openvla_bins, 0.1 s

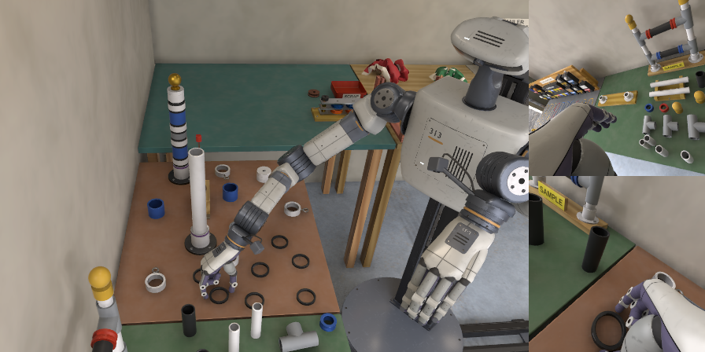R -123 310 1235, 2 92 40, -94 15 -30, 36, tips 15 11 124, 15 82 126, 6 44 74, -10 40 66, -21 39 60. L 273 188 766, -5 79 61, 73 -38 56, 96, tips 15 12 123, 21 -106 124, 4 -106 125, -13 -107 122, -28 -104 102. Camera 1015, 5 -79 -61

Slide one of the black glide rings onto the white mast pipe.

128 128 128 128 128 128 85 128 132 128 128 124 128 128 128 128 128 128 128 128 128 128 128 128 128 128 128 128 255 128 128 128 128 128 128 128 128 128 128 128 128 128 128 128
